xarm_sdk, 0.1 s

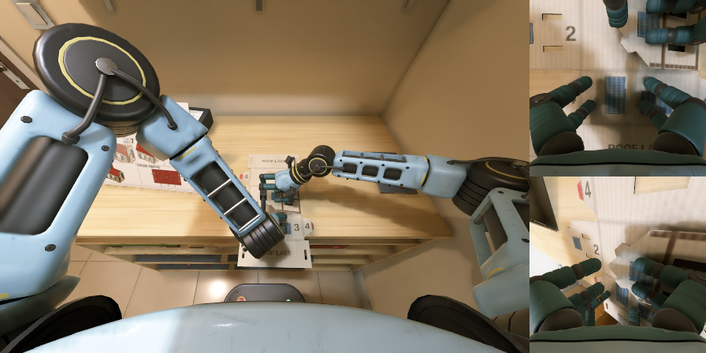R 427 -11 35, 0 61 -79, -1 -79 -61, 36, tips 19 -26 110, 19 26 111, -19 26 110, -19 -26 110. L 339 2 19, 47 -1 -88, -2 -100 0, 63, tips 19 40 124, 19 -40 124, -19 -40 124, -19 40 124. Base. Head 0 54. Camera 126 -1 554, 59 0 -81, 0 -100 0
right.set_servo_cartesian([426.8, -10.7, 34.9, -142.3, 0.3, -0.8])
right.set_gripper_position(272)
right.move_thumb(18.6, -25.7, 110.2)
right.move_index(18.6, 26.2, 110.5)
right.move_middle(-18.6, 25.7, 110.0)
right.move_ring(-18.6, -25.7, 110.4)
left.set_servo_cartesian([338.6, 2.2, 19.1, -179.9, -27.8, -1.4])
left.set_gripper_position(482)
left.move_thumb(18.6, 39.8, 123.8)
left.move_index(18.6, -39.8, 124.0)
left.move_middle(-18.6, -39.8, 123.8)
left.move_ring(-18.6, 39.8, 123.7)
base.move(0.0, 0.0, 0.0)
head.move(0.0, 53.9)

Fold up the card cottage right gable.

right.set_servo_cartesian([426.8, -7.2, 25.2, -142.1, 0.4, -1.3])
right.set_gripper_position(275)
right.move_thumb(18.6, -25.5, 110.3)
right.move_index(18.6, 26.4, 110.7)
right.move_middle(-18.6, 25.8, 110.1)
right.move_ring(-18.6, -25.9, 110.5)
left.set_servo_cartesian([338.6, 2.4, 14.5, -179.8, -27.9, -1.3])
left.set_gripper_position(479)
left.move_thumb(18.6, 39.8, 123.7)
left.move_index(18.6, -39.9, 123.9)
left.move_middle(-18.6, -39.5, 124.5)
left.move_ring(-18.6, 41.8, 124.7)
base.move(0.0, 0.1, 0.0)
